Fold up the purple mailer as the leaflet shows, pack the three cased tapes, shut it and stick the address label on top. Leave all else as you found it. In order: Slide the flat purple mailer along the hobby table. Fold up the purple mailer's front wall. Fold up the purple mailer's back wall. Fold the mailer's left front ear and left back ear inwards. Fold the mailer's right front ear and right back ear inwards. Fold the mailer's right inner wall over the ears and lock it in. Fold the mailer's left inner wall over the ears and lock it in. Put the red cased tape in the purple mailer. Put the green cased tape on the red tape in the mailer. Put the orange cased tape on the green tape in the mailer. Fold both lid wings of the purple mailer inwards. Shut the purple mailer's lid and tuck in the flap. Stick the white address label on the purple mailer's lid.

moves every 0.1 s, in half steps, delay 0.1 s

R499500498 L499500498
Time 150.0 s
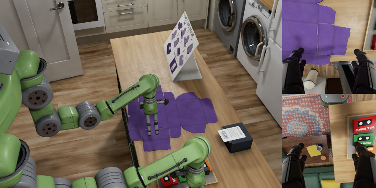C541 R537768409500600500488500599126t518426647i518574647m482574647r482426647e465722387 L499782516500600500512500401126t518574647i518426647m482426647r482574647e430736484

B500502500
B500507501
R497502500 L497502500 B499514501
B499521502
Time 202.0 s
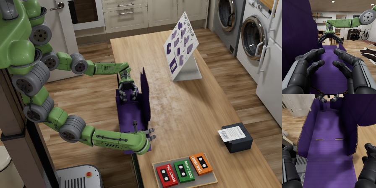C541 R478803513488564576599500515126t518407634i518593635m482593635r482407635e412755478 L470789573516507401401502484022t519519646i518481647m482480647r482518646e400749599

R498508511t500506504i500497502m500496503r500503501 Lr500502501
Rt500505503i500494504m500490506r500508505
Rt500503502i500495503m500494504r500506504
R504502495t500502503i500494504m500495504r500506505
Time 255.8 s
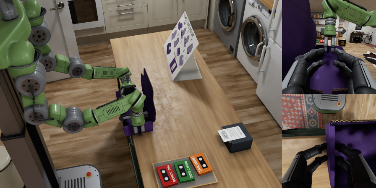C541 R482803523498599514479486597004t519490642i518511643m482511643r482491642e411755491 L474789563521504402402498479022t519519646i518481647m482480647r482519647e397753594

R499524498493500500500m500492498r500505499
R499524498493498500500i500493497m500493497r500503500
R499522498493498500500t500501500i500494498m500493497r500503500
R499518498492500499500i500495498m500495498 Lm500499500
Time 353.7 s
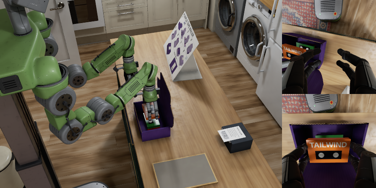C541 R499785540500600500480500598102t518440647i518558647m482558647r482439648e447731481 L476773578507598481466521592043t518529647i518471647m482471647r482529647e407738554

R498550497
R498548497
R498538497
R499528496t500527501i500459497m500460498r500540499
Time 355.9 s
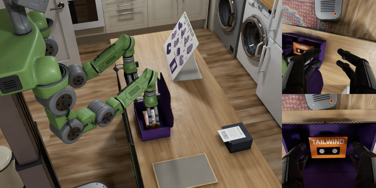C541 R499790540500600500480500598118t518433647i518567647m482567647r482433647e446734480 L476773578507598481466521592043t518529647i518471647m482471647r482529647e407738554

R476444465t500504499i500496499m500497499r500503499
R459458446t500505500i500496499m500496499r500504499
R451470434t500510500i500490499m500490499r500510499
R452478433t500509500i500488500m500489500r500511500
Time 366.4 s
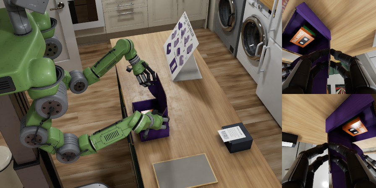C541 R513773510548562562421499561000t518493644i518505644m482506644r482494644e412751446 L501768574552583479543496590000t518507644i518495643m482494643r482506643e406745551

R480512507511534492500 L486508478493462488500
R482514509511534492500 L488510477493464488500
R483514508514532492500m500464473 L488510477494464485500
R484516509516532491500 L488512477492464483500
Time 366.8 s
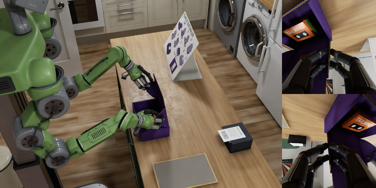C541 R509774512568554550442498581000t518493644i518505644m482507644r482494644e400751439 L498769570564577494513497599000t518507644i518495643m482494643r482506643e391750543

R486516511514532489500 L489514478492464483500
R486516511516530488500 L490514477492466483500
R486518508516526485500 L489514478491470482500
R486520505514516479500 L486518481495480476500
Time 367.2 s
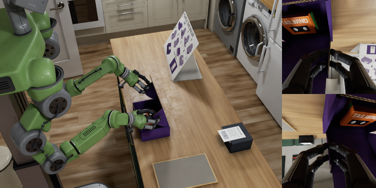C541 R506776514581544539459494591000t518493644i518505644m482507644r482495644e399752434 L496771568571570507489501599000t518507644i518495643m482494643r482506643e382752540

R487522500512508476500 L484522485501490474500
R488524497508502474500 L482524486502498473500
R489526496508500474500 L482526483505500474500
R489526496506500475500 L484526485505500474500
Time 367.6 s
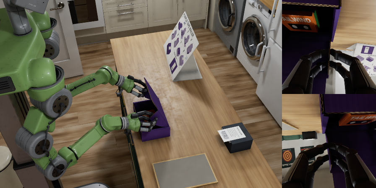C541 R503779515590525535466493594000t518493644i518505644m482507644r482494644e399757428 L492775566583554514480505598000t518507644i518495643m482494643r482506643e366753538

R492524496505500476500 L486524485505502476500
R495522496504500479500 L491522484503502480500
R498518497505498484500 L494518485504500485500
R499512498503498490500 L498512487503500490500
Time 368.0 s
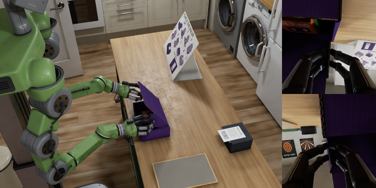C541 R500783514593509535465495593000t518493644i518506644m482506644r482494644e399760427 L489778565591540515482506598000t518507644i518495643m482494643r482506643e358753536

hold
L504504485
Ri500465474
Lt500482490i500525485m500527483r500474483
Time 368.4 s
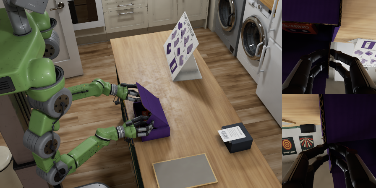C541 R500784514593507536464496593000t518493644i518506644m482506644r482494644e399760427 L489779565592537515482505598000t518507644i518495643m482494643r482506643e357753536

Lt500494497i500509496m500510496r500490496
Lt500501500i500500501m500499500r500500501
Lt500501500i500499500r500501500
Lt500501499i500499499m500498499r500501499
Lt500501500i500498499m500498500r500501499
Lt500503500i500496500m500496500r500502499
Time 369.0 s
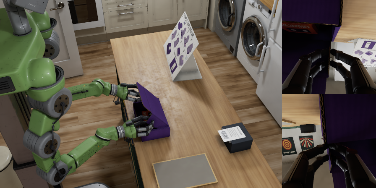C541 R500784514593507536464496593000t518493644i518506644m482507644r482494644e399760427 L489779565592537515482506598001t518510644i518493643m482492644r482509644e357753536

Lm500497500r500502499
Li500498500
Lt500500499r500501500
hold
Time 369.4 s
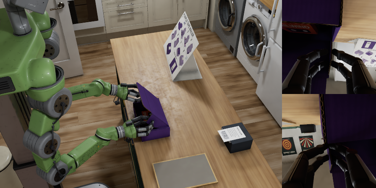C541 R500784514593507536464496593000t518493644i518506644m482507644r482494644e399760427 L489779565592537515482505598008t518514644i518490643m482489643r482512643e357753536

Rt500523486m500463472 Lr500499500
Lr500499500
Lt500498499
L499502486
L484494482
L466486481500500503500t500503502i500492503m500493503r500507503
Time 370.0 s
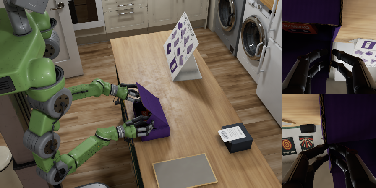C541 R500784514593507536464496593000t518493644i518505644m482507644r482494644e399760427 L487778565592537515482505598008t518514644i518490643m482489643r482512644e355753535

R504504495 L458480487504498509500t500504503
L460478497512494519500i500495503m500496503r500504503e480488473
L472480516519492528500t500500501i500502500m500503499r500497499e504498479
L483482530524490535500t500492497i500513496m500514495r500486495
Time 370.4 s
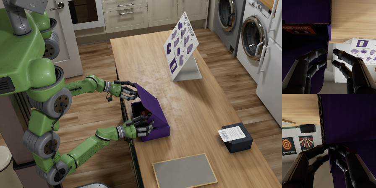C541 R500784514593507536464496593000t518493644i518505644m482507644r482494644e399760427 L478774568586546521479495598018t518518646i518484646m482484646r482517647e350750534

L492480536526492538500t500498499i500503499m500503499r500496499
L492478533527496540500t500492497i500510496m500511496r500489496
L495476524529506536500t500502502i500495503m500494503r500505503
L500476513528518531500t500499500i500502500m500502500r500498500
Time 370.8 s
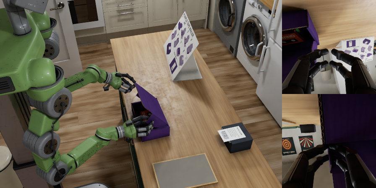C541 R500784514593507536464496593000t518493644i518505644m482507644r482494644e399760427 L475769576572561533482471594003t518511644i518492643m482492643r482508644e359750536

L502476503526528528500t500493498i500511496m500510496r500489496
L505474496524532525500t500501501i500499501m500499501r500501501
L507474492522534523500t500498500i500502500m500502500r500498500
L508476491522534523500t500504502i500493503m500495502r500506502
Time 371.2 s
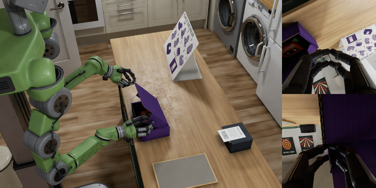C541 R500784514593507536464496593000t518493644i518505644m482507644r482494644e399760427 L475763578567568530507454589001t518510645i518494644m482492644r482507645e364750536

L507478492521534522500t500502501i500494502m500495502r500505502
L507476492520536523500i500496502m500496502r500504502
L507476490520536523500t500500501i500498501
Ri500465473m500463470r500533476 L507476490522536523500t500499500
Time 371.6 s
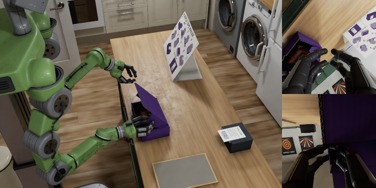C541 R500784514593507536464496593000t518493644i518505644m482507644r482495644e399760427 L476757577562575523541444572008t518513646i518488646m482488647r482512647e375748538

L507476492521536522500t500497499i500505498m500505498r500494498
L507476492521536522500t500499500i500501500m500501500r500499500
L508476491521536522500t500497499i500505498m500505498r500495498
L507478490521536522500t500500501i500499501m500499501r500501501
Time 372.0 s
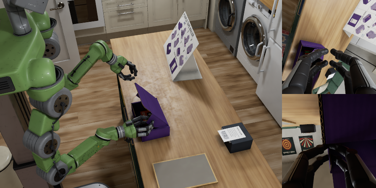C541 R500784514593507536464496593000t518493644i518505644m482507644r482494644e399760427 L477752576556581519567443547004t518510646i518491646m482491646r482509646e384746541

L511476484520536523500t500497499i500504499m500504499r500495499
L517476472514534525500t500499501i500499501m500499501r500500501
L529480448501530524500t500496501i500503501m500503501r500496501
L541486424488524521500t500496501i500503501m500503501e560460517
